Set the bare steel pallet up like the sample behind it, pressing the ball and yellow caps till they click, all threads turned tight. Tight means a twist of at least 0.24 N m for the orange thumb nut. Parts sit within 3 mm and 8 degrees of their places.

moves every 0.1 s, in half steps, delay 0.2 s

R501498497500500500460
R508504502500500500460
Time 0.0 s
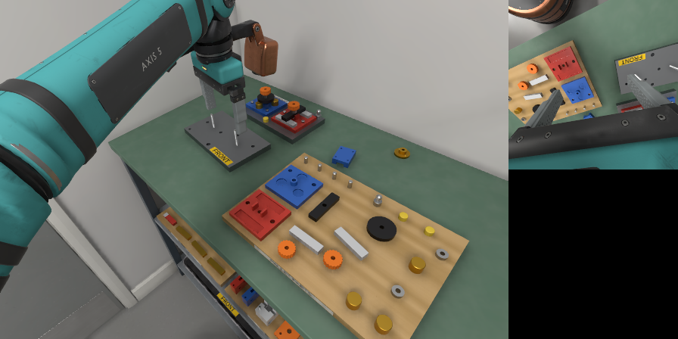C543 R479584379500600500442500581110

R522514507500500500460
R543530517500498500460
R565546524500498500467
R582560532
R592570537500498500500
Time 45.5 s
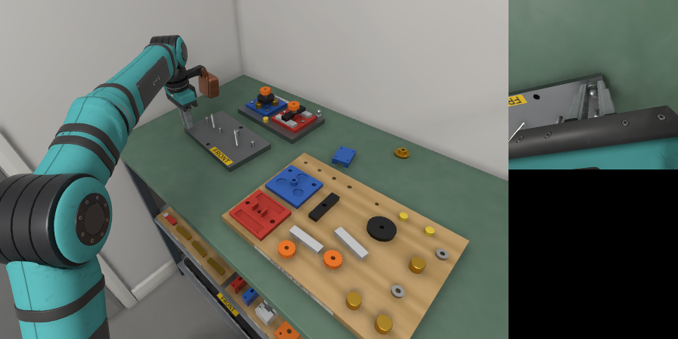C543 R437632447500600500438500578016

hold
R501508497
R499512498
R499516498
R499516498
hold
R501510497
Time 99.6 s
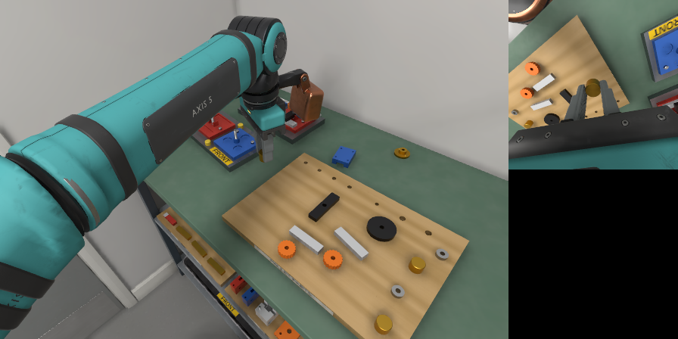C543 R495603377500600499460501592024

R434496620
R435504619502506499500
R437514617502506499500
R438526615503508501500
R442546607501508502500
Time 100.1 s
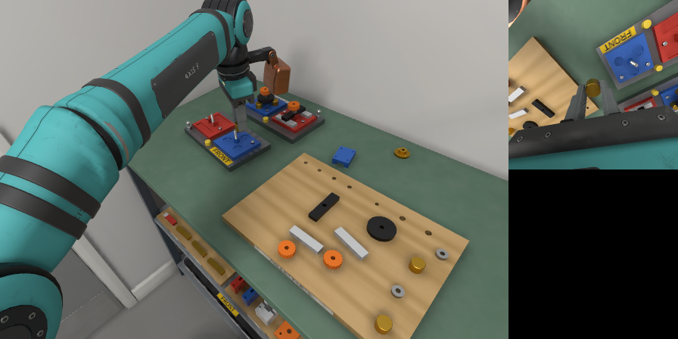C543 R481602404501600500465501594024

R449566595501508502500
R464590568
R476600540501506502500
R490592514
R497570502502506499500
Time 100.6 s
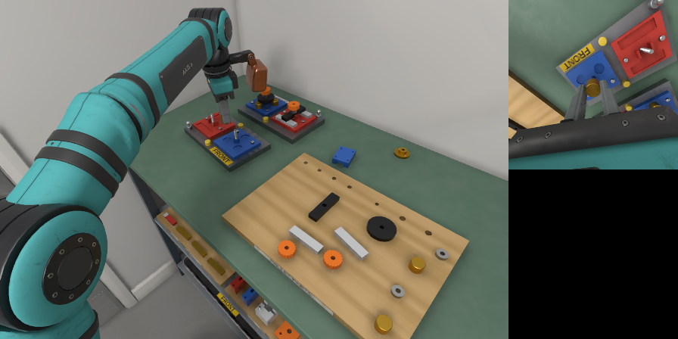C543 R471614424500600500469500595024

R499540498
hold
R501502497500500500500
hold
hold
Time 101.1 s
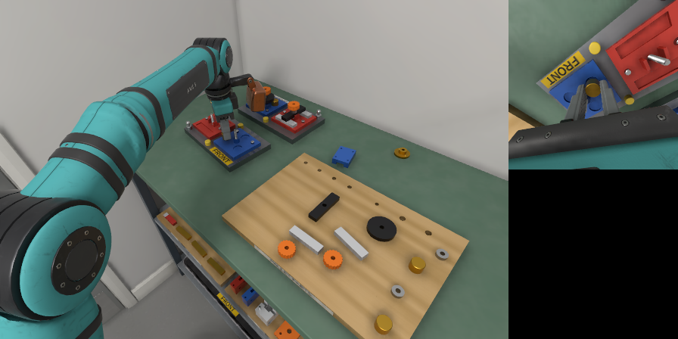C543 R470628426500600500472500596024

hold
hold
hold
R499496496
hold
R499494496
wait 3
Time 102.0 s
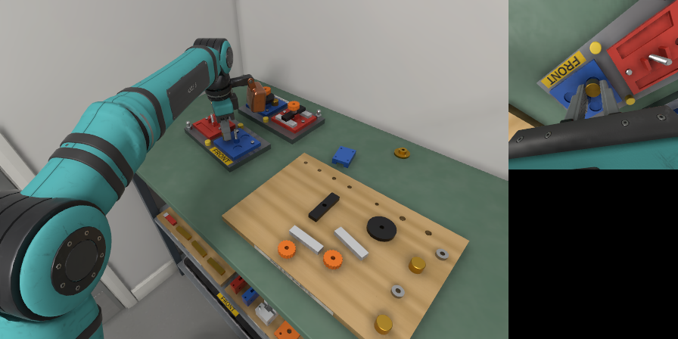C543 R470628426500600500472500596024

R501500497
R501504497
R501508497
R499510496
R499508496
hold
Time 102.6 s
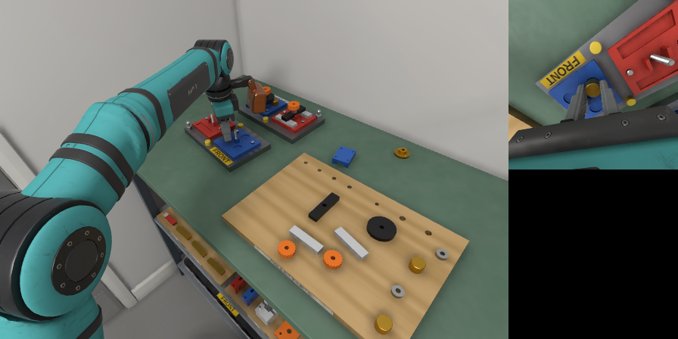C543 R470630426500600500472500596024

hold
hold
R501498497500500500510
R501498497500500500508
hold
hold
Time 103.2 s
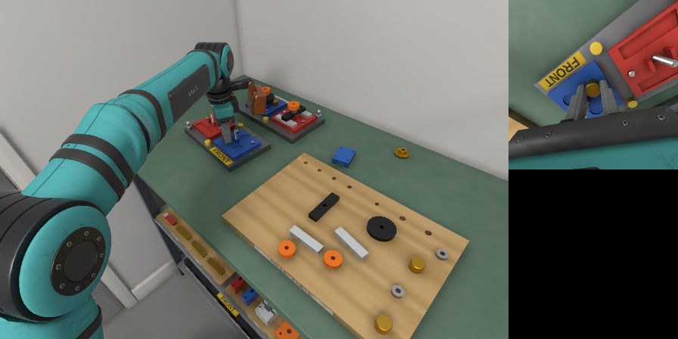C543 R470631425500600500472500596025

R499496498
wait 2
R499480496
R499458496
R503426493
R508404487500498500505
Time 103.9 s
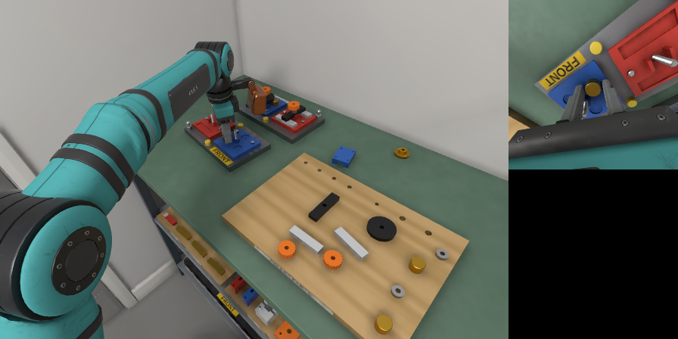C543 R470628425500600500472500596032

R532406462500496500500
R557420435500494500500
R578444411500494500500
R586462403500492500500
R590474398500492500500
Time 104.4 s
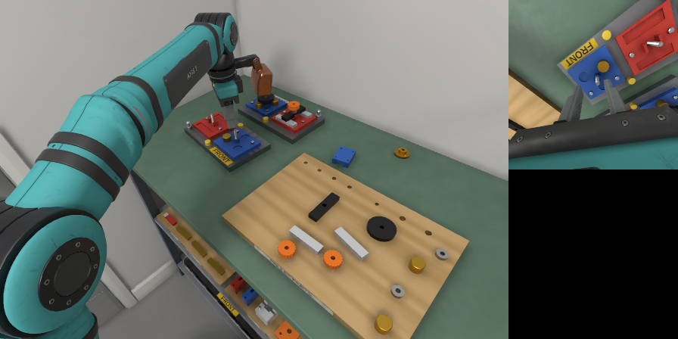C543 R478611416500600500470500595037

R592484397500494500500
R591488395500494500500
R591492395500494500500
R592496397499494498500
R594498396501494497500
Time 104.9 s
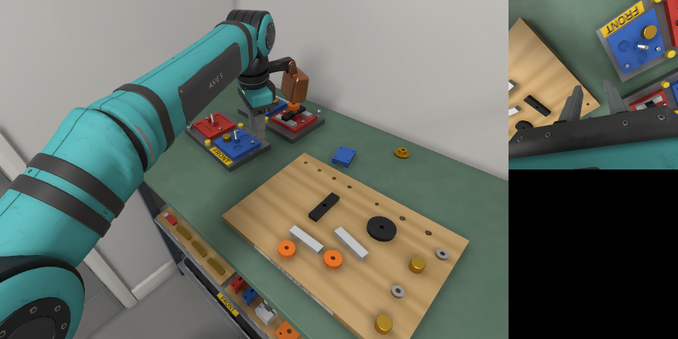C543 R498608395499600500465500594037

R594502396499494498500
R592502394499492498500
R592506397499492498500
R591508395
R591510395500494500500
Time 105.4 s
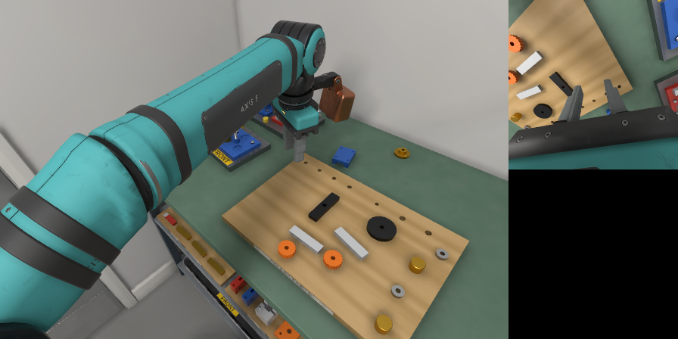C543 R518609373500600500460500592037

R592512397500494500500
R592512397500492500500
R592514397499494498500
R592518397499494498500
R590520398499494498500
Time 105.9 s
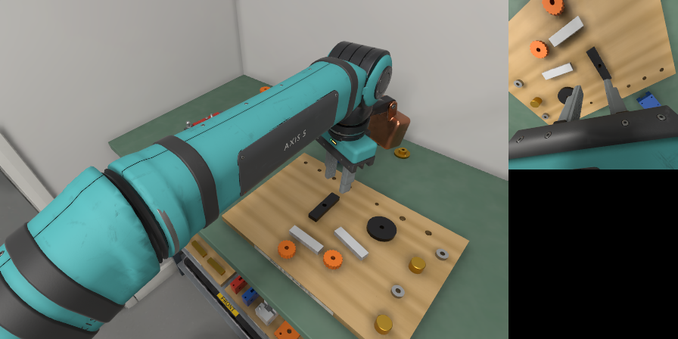C543 R536612353499600500456499590037

R590526398499492498500
R589530399499492498500
R585536404499494498500
R577540414499494498500
R559542434
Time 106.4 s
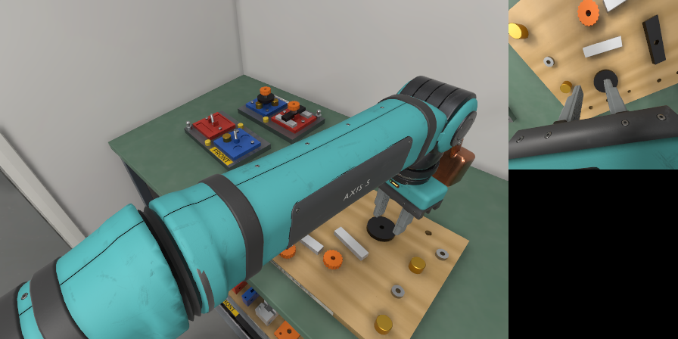C543 R556617332499600500451500587037

R539540454499496498500
R519526478
hold
R501502497500498500500
hold
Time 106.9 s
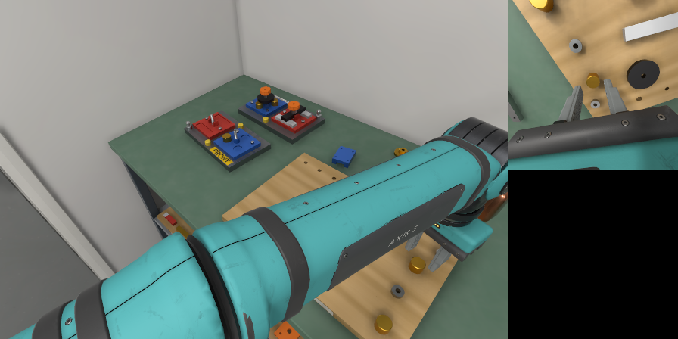C543 R567625320500600500449500586037

hold
hold
R497510499
R499522498
R499530498
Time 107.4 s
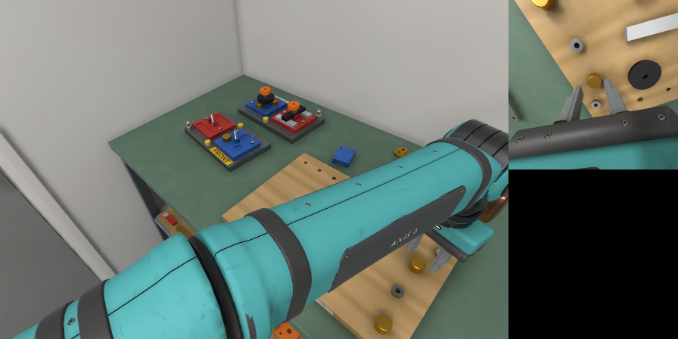C543 R567626320500600500448500586037

R499528498
R497522499
R497514499
hold
R499502498
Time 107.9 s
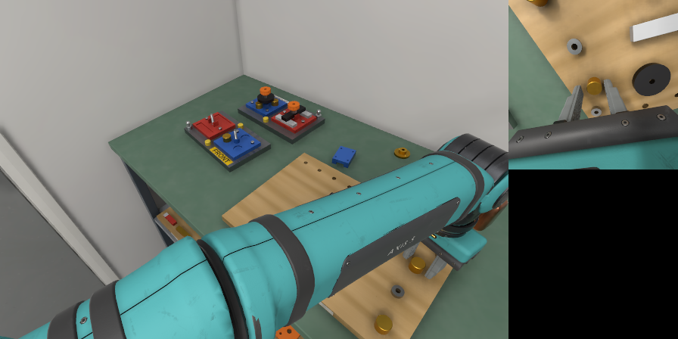C543 R567632320500600500448500586037

hold
R499498498500500500463
hold
hold
hold
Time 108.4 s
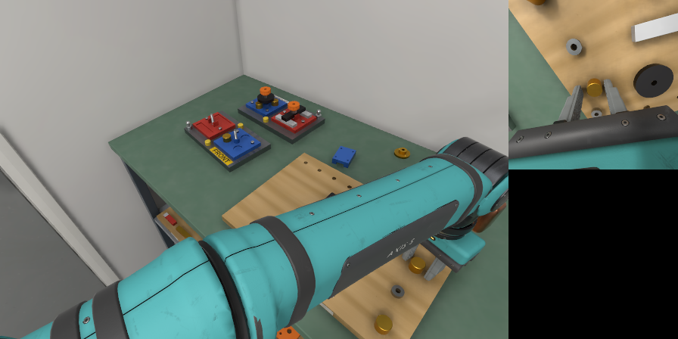C543 R567633320500600500448500586024

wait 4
R497498502
hold
hold
R497498499
hold
hold
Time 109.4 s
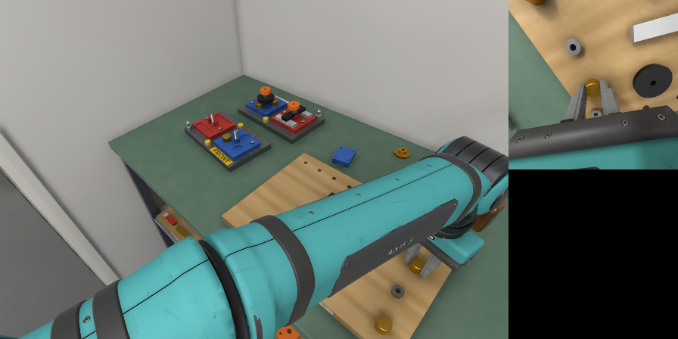C543 R566633320500600500448500586024

R495482503
R490468510
R472454533
R453450556
R436452580500498500500
R426458594
R420466600500496500500
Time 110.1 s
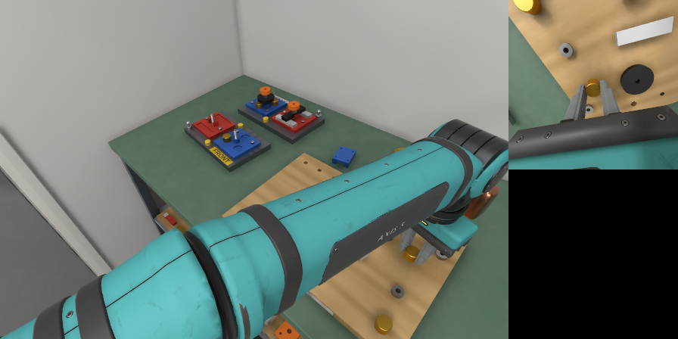C543 R561626327500600500448500585024

R418472604
R418476604503496501500
R418480604503496501500
R417482602
R416484605500496500500
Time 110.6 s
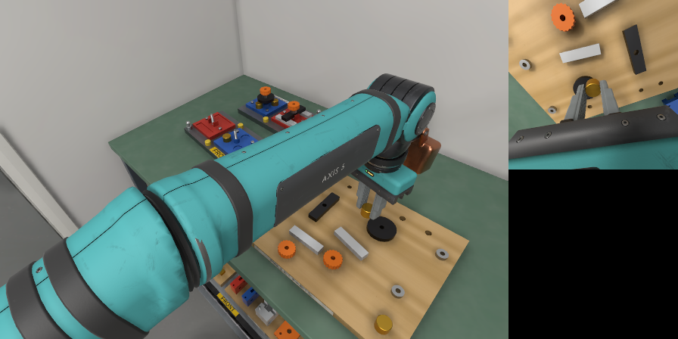C543 R545619349500600500446500584024

R416486605
R416488605501496502500
R418488604501496502500
R417492602
R418494604501496502500
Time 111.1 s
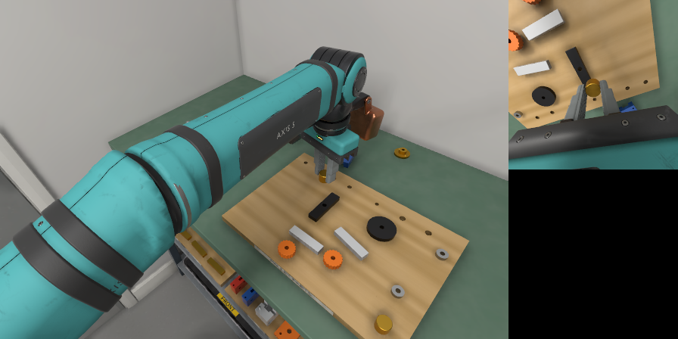C543 R529617369501600499444501583024

R418498604
R418498604503496501500
R418502604
R417504602500496500500
R417508602500496500500
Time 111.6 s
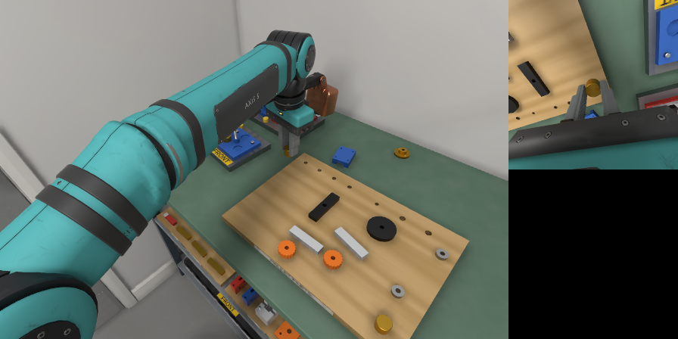C543 R511616392500600500442500581024

R419512601
R420518600501496502500
R426528594
R433538584501496502500
R449544561
